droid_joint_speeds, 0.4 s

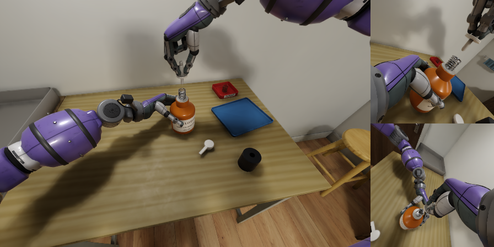R joints 137 47 -88 95 114 -67 -22, 534 -104 227, 1 0 -100, 35 94 0, 4, tips 15 36 124, 24 55 125, 6 55 126, -10 43 56. L joints 93 31 -78 88 116 -23 21, 536 -103 68, -36 -84 -40, -92 40 -1, 79, tips 16 6 125, 21 -87 126, 5 -88 126, -12 -87 122. Torso joints 354. Base. Head -15 48. Camera 183 -20 412, 64 -17 -74, -26 -97 0

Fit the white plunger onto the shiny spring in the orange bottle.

[-0.05, 0.00, 0.00, 0.02, -0.01, 0.03, -0.01, 1.00, 0.000, 0.000, 0.000, 0.000, 0.000, 0.000, 0.000, 0.000, 0.000, 0.000, 0.000, 0.000, 0.00, 0.00, 0.00, 0.00, 0.00, 0.00, 0.00, 0.34, 0.000, 0.000, 0.000, 0.000, 0.000, 0.000, 0.000, 0.000, 0.000, 0.000, 0.000, 0.000, 0.000, 0.000, 0.000, 0.000, 0.00, 0.00]
